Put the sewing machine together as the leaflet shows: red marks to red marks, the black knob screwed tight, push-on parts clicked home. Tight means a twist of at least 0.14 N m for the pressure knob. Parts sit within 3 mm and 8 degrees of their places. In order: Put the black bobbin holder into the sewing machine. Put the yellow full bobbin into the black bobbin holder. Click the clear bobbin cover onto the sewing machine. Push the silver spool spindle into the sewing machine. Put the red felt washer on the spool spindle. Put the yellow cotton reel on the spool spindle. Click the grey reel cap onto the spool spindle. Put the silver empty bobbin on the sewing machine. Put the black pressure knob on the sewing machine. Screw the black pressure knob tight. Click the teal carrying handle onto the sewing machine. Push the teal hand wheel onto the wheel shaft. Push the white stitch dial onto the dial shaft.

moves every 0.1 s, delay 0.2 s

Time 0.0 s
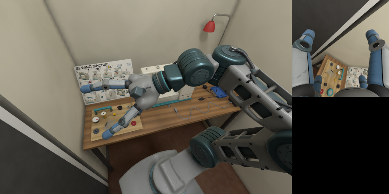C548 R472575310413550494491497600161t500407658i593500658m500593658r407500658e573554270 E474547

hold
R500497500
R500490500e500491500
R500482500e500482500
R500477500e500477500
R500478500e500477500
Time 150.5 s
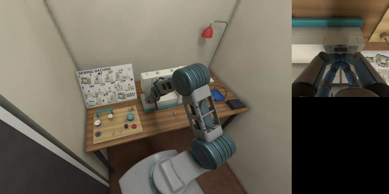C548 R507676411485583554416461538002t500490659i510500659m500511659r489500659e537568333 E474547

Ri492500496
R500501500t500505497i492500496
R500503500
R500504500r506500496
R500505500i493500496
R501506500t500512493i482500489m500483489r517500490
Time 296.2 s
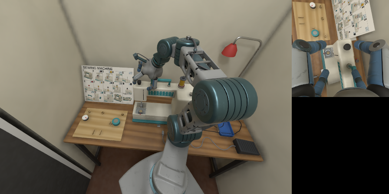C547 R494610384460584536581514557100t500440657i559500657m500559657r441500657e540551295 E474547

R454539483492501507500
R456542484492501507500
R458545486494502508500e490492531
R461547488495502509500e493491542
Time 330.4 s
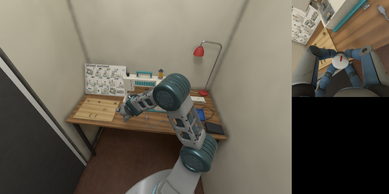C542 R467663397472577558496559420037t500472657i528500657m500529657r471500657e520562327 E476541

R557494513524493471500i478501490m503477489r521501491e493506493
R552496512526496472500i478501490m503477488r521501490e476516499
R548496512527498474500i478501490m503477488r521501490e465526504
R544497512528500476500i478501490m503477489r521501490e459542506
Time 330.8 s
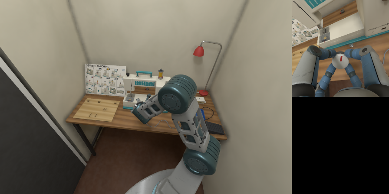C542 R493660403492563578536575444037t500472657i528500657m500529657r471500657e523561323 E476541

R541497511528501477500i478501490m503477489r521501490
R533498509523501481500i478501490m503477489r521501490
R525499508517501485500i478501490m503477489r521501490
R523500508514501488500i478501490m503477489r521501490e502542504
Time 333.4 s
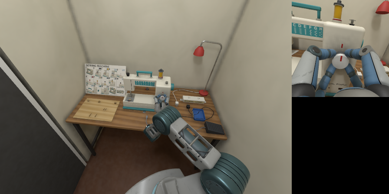C542 R531657425514499599580559489037t500472657i528500657m500529657r472500656e522604332 E476541

Ri478501489m503477489r520501491
R500500501i478501490m503477489r520501491
R500500504i478501490m503477489r520501491
R501500506i478501490m503477489r520501491
R501500506i478501490m503477489r520501491
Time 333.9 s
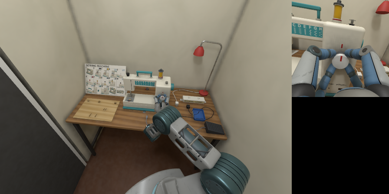C542 R531657425514499599580559489037t500472657i528500657m500529657r471500656e522604332 E476541

R500500505i478501490m503477489r520501491
R500500504i478501490m503477489r520501491
R501500505m503477489r520501491
Rm504477489r520501491
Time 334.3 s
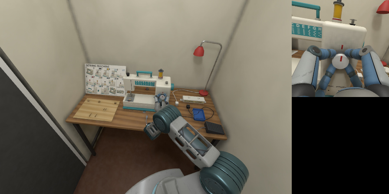C541 R531657427514499599580559489037t500472657i528500657m500529657r472500656e522604334 E476541

Rm504477489r520501491
Rm504477489r520501491
Rm504477489r520501491
R500500503m504477489r520501491
R500500500m504477489r520501491
R500499498m504477489r520501491
Rt501514494m504477489r520501491
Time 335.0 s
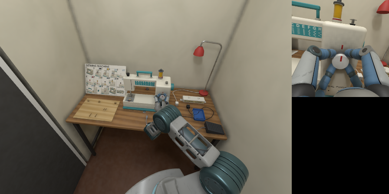C541 R531657427514499599580559489037t500472657i528500657m500529657r472500656e522605334 E476541

Rm504477489r520501491
Rm504477489r520501491
Rm504477489r520501491
Rm504477489r520501491
R500500499m504477489r520501491
R500500500t500509497i485500494m502485494r513500495
Rt500502499i496500499m501496499r503500499
Rt500498500i501500500m500502500r498500500
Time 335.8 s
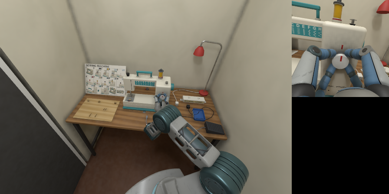C542 R531657427514499599580559489037t500472657i528500657m500529657r471500656e522604334 E476541

Rt500496500i503500500m500503500r497500500
Rt500493500i507500500m500506500r494500500
Rt500492500i508500500m500507500r492500500
Rt500495500i506500500m500505500r495500500
hold
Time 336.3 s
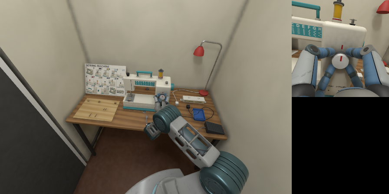C542 R531657427514499599580559489049t500466657i533500657m500534657r466500657e522604334 E476541

hold
hold
R498499489
R496498478t500493500i507500500m500507500r493500500
R491493475496499501500
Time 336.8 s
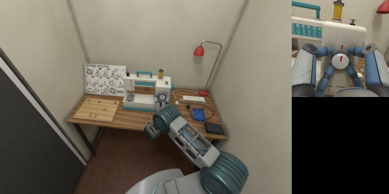C542 R531657427514499599580559489056t500463657i538500657m500538657r463500657e522604334 E476541

R484486478490499502500
R477477482483499503500
R472472484479499503500e506420482
R475476487480499502500e510432487
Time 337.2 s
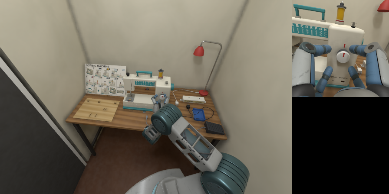C542 R526653417513509599579560485069t500456657i544500657m500544657r456500657e520596327 E476541

R481484490485499501500e510450492
R490491494491499501500e508474496
R496496498e503491499
hold
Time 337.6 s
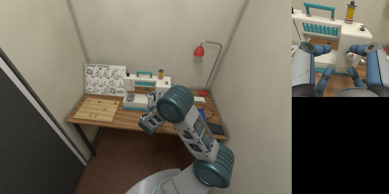C542 R517645411510533594578557472070t500456657i544500657m500544657r456500657e524567320 E476541

hold
hold
hold
hold
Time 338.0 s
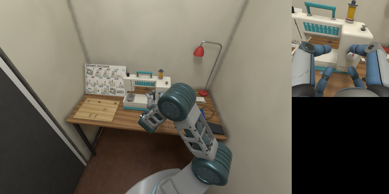C542 R517645411510534594577557471070t500456657i544500657m500544657r456500657e524567320 E476541

hold
R500500500
hold
hold
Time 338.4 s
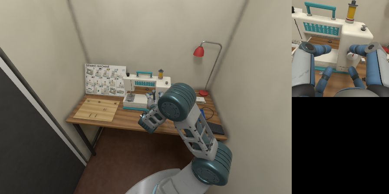C542 R517645411510534594577557471070t500456657i544500657m500544657r456500657e524567320 E476541

hold
hold
hold
hold
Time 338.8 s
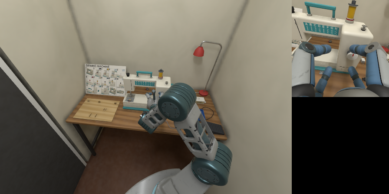C542 R517645411510534594577557471070t500456657i544500657m500544657r456500657e524567320 E476541

done
